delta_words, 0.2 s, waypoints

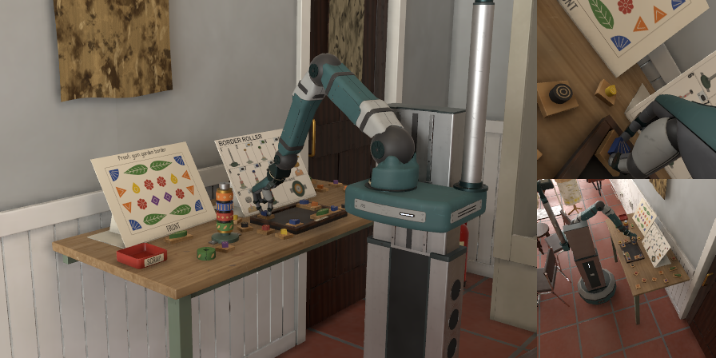R -12 629 2231, 13 98 16, -77 -1 64, 10, tips 15 29 124, 15 63 126, 7 44 69. Base. Camera 674, 0 23 97, 100 0 0

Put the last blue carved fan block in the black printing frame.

R left 3 down 4 tipaway 0 close 10t500505499i500495499m500500500 B500500500
